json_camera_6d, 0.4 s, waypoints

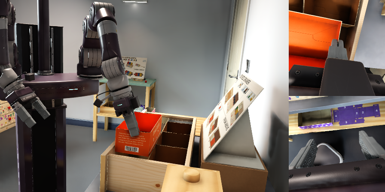R -387 83 965, 59 80 9, -13 20 -97, 94. L -32 121 888, 31 94 11, -23 19 -96, 1. Base. Camera 498, 6 -98 -21
{"right": {"position": [-0.387, 0.083, 0.965], "rotation": [0.795, -0.565, -0.221, -0.126, 0.203, -0.971], "gripper": 0.094}, "left": {"position": [-0.032, 0.121, 0.888], "rotation": [0.923, -0.271, -0.274, -0.229, 0.186, -0.955], "gripper": 0.001}, "base": [0.000, 0.000, 0.000]}

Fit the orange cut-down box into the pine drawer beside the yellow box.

{"right": {"position": [-0.387, 0.084, 0.965], "rotation": [0.795, -0.565, -0.221, -0.126, 0.202, -0.971], "gripper": 0.094}, "left": {"position": [-0.033, 0.167, 0.898], "rotation": [0.923, -0.273, -0.270, -0.226, 0.183, -0.957], "gripper": 0.000}, "base": [0.000, 0.000, 0.000]}
